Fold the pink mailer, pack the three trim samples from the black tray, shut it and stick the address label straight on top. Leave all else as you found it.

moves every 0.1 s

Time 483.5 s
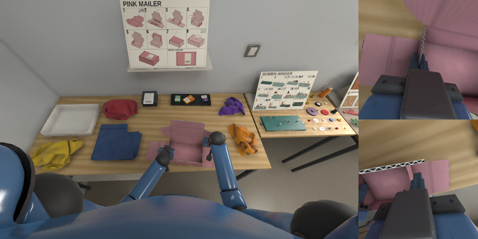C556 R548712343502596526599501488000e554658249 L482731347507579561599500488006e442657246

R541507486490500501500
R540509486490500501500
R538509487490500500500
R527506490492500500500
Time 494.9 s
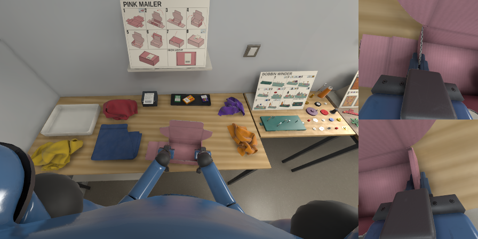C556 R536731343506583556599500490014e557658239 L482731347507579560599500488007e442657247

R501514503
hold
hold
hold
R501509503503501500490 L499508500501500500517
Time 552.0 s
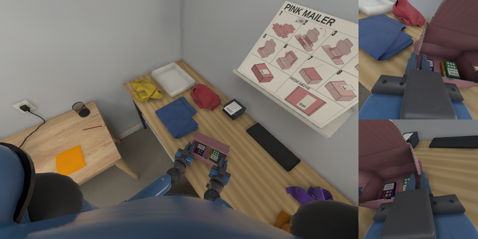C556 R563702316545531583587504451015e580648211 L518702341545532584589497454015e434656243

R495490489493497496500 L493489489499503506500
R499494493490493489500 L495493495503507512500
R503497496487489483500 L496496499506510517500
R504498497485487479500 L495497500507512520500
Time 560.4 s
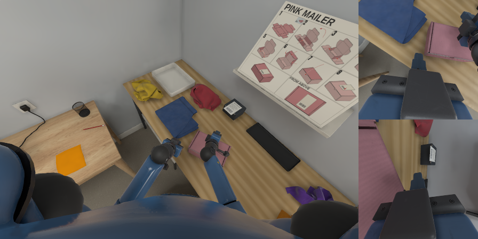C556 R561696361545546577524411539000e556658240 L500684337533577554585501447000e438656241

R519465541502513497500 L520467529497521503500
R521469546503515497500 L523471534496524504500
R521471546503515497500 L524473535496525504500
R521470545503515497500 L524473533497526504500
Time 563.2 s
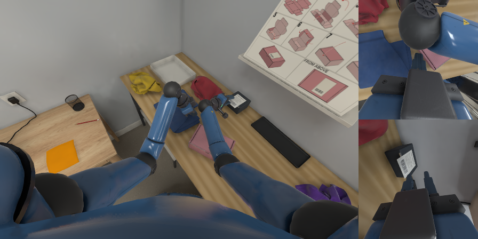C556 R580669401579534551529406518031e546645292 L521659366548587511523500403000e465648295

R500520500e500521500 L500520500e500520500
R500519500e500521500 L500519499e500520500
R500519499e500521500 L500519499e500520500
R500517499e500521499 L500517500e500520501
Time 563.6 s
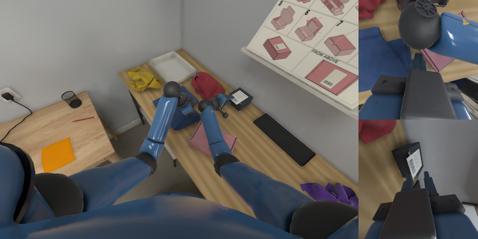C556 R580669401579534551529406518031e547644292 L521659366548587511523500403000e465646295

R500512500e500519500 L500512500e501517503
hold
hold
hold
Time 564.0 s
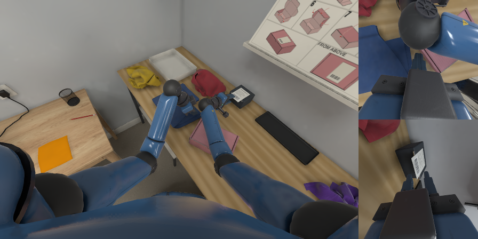C556 R580667401579534551529406518031e546644292 L521657366548587511523500403000e465646295

hold
hold
R507503505500499500500
R514506511500497499500
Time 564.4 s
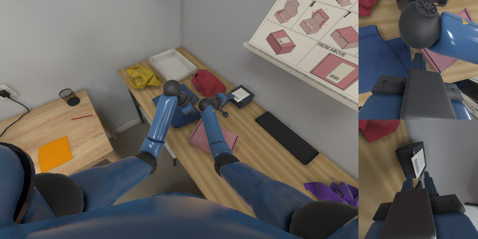C556 R581667402578534552529406518031e547644293 L521657366548587511523500403000e465646295

R518508514500497499500
R519508513499498500500
R515506511
R510504507500499500500
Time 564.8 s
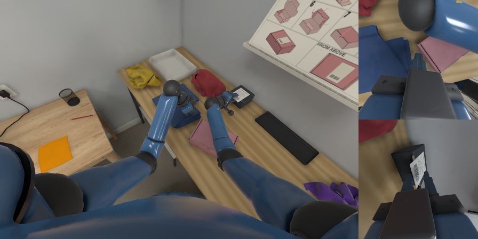C556 R588671408577534554528406520031e550641297 L521657366548587511523500403000e465646295

hold
R501500500
hold
R500500500500500500469
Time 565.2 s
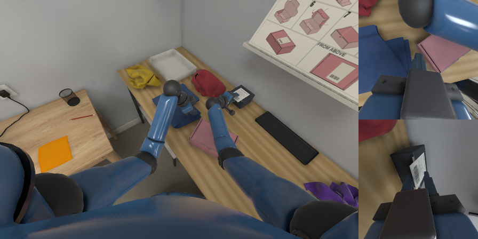C556 R590671409577534554528406520031e550641298 L521657366548587511523500403000e465646295

hold
hold
hold
hold
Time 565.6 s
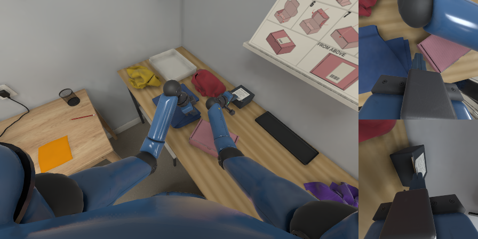C556 R590671409577534554528406520000e550640298 L521657366548587511523500403000e465646295

hold
hold
hold
R500495500500500499500
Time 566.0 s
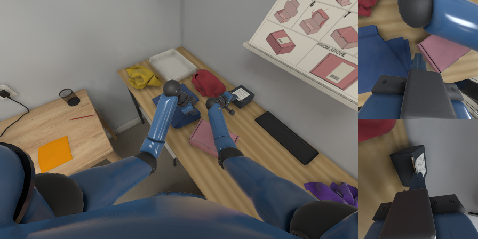C556 R590671409577534555527406520000e550640298 L521657366548587511523500403000e465646295

R500486499501500498500
R499467497503499496500
R496455492505499494500
R487465478504497495500
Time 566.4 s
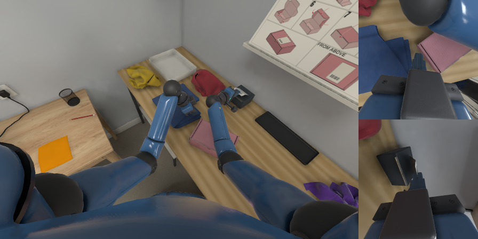C556 R588657406578526557521403515000e550643294 L521657366548587511523500403000e465646295

R478483463502494497500
R473494455501493499500
R471498454500494499500
R471501454500494499500
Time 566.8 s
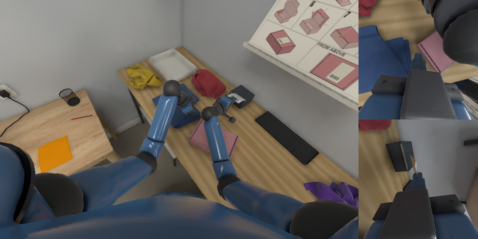C556 R576654387572524565518403517000e549653274 L521657366548587511523500403000e465646296

R471502454501493500500
R472502454500493500500
R471501454500493499500
R471501454500494500500
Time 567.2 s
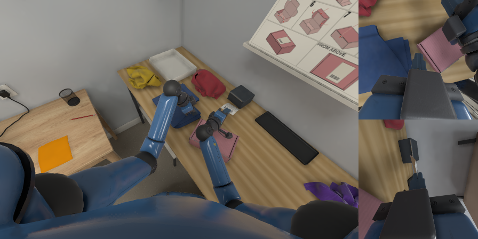C556 R565655369565524572516403518000e551657253 L521657366548587511523500403000e465646295

R471502453500494500500
R471502454500493500500
R471502454500493500500
R471501454501493500500
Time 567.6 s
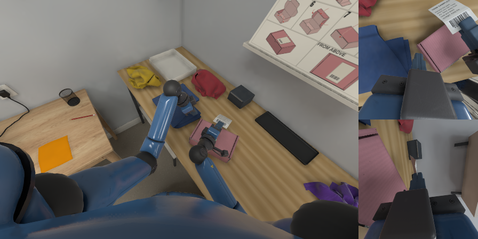C556 R551655346557524579514403520000e559657236 L521657366548587511523500403000e465646295

R472501456501493500500
R479501467500495500500
R486502479500497500500
R492502489
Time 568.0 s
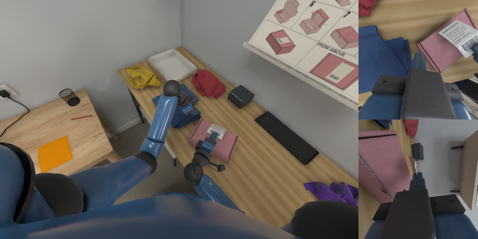C556 R543656333551524583513403520000e568656230 L521657366548587511523500403000e465646296

R496501494
hold
hold
hold
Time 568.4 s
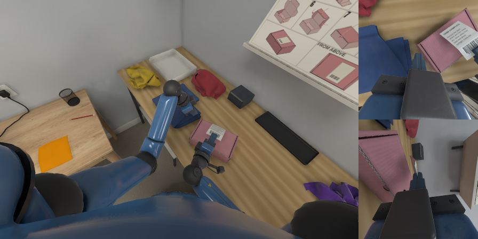C556 R542656332551524582513403520000e569656230 L521657366548587511523500403000e465646295

R500516498498499501500 L515502492
R500530497496499502500 L532505484
R500528496496499502500 L542506479
R499520495496499502500 L546507477
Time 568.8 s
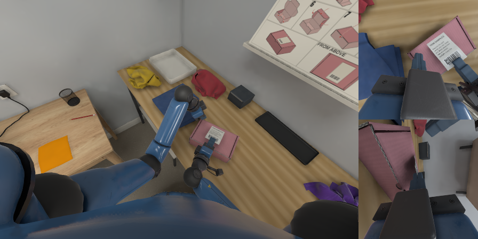C556 R542666331550529582515404525000e571655229 L535659359548587511523500403000e469646293

R498514495496500503500 L547510475
R497510496496500503500 L544511476500499499500
R498507498 L536512480
R499505499499500500500 L525512485
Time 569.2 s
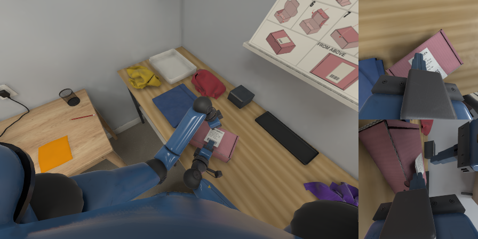C556 R541670330549534581517406529000e571655229 L552665349548587512524500403000e476646288

L513514492
L504515497
L500514500
L499512500
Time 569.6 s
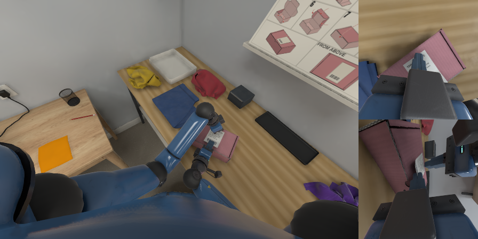C556 R541671330549534580517406529000e571655229 L555671348549586512524500403000e476647286

L499511500
L500508500
L500508500
hold
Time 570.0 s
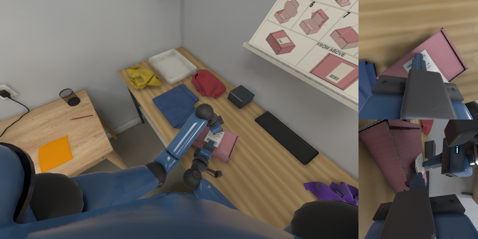C556 R541671330549534580517406529000e572655229 L555672349549586512524500403000e475648286

hold
L497498496
L494491490
L491489483
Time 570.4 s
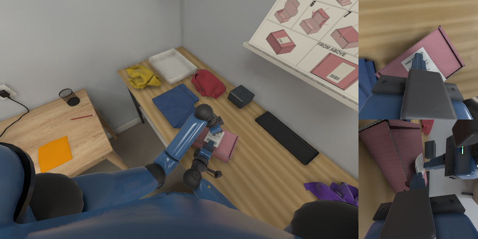C556 R541671330549534580517406529000e571655228 L553670345549586512524500403000e474648284

L487496479
L490505485
R500500500500500500513 L497510495
L500511500
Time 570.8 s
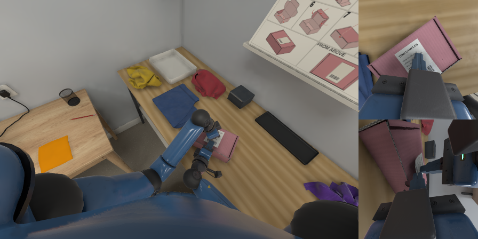C556 R541671330549534580517406530000e572655229 L550672340549586512524500403000e471651280

L500509500
R500497500 L500509500
R500496500
R500497500
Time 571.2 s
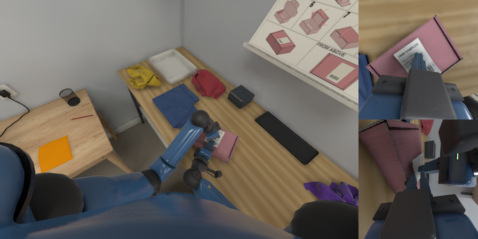C556 R541670330549534580517406529013e572655229 L550673341549586512524500403000e470651279

R500498501
hold
R500499500
R498497495
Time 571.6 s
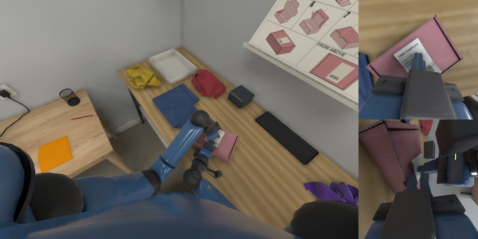C556 R541669329549534580517406529013e572655229 L550673340549586512524500403000e470651279

R496495489500500500540
R500493481500500500540
R509491474499500501540 L500504500
R522492475498500501540 L498496497
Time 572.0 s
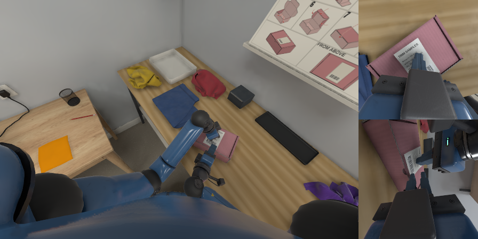C556 R543666320548535580518406530023e578653228 L550672340549586512524500403000e470651279

R532494479498500501540 L495488492
R536494481498501501526 L489488481
R535495480498501501500 L484497473
R535495480 L488506480
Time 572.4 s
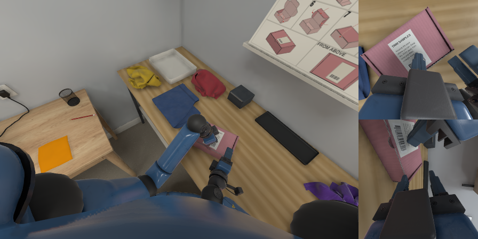C556 R558664311548539579520408533056e590646216 L544670332549586512524500403000e466654274

R534495481499500501500 L496511493
R530496484498500501500 L500512500
R523497488 L500511501
R512498494
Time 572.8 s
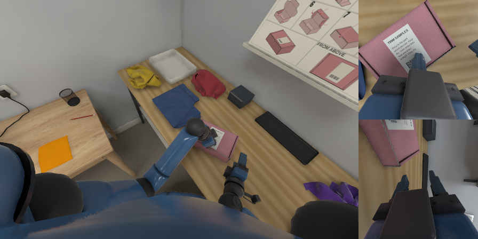C556 R569662305547541578521409535056e594636200 L544673331549586512524500403000e464655272

R504500499
L500507501
hold
hold
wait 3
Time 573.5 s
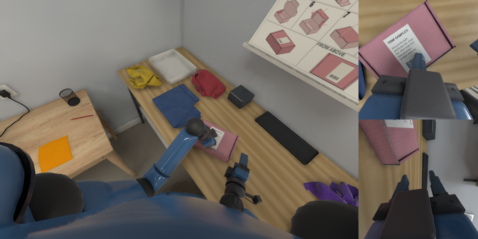C556 R570662305548540578520408535056e594635199 L544673331550586512524500403000e464655272

R501501502
hold
R501500501
hold
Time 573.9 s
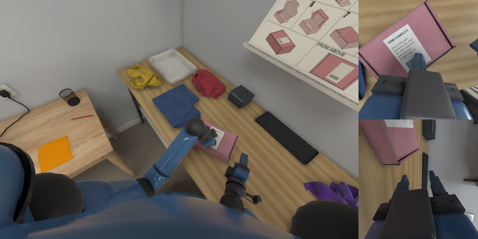C556 R570662305548540578520408535056e593635198 L544673331550586512524500403000e464655272

hold
L499490501
L495473504500500501540
L483466513500500500540
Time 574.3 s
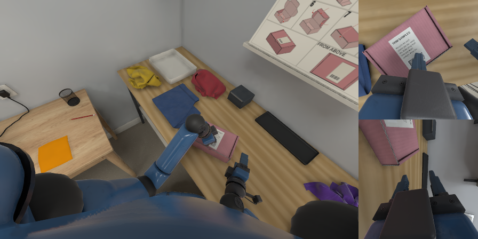C556 R570662305548540578521409535056e593635198 L542665332549586512524500403000e465654273

L469471521500500500540
L461478527500500500540
L458484530500500500540
L457486531500500500539
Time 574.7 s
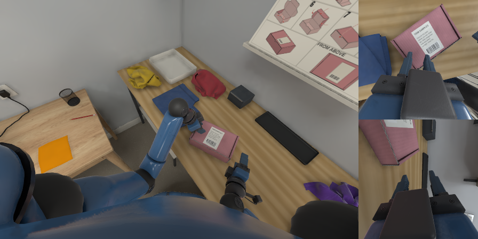C556 R570662305548540578520408535056e593635198 L525657344549586512524500403039e464652280

L459487529
L467490523
L476493516500500501500
L486496509
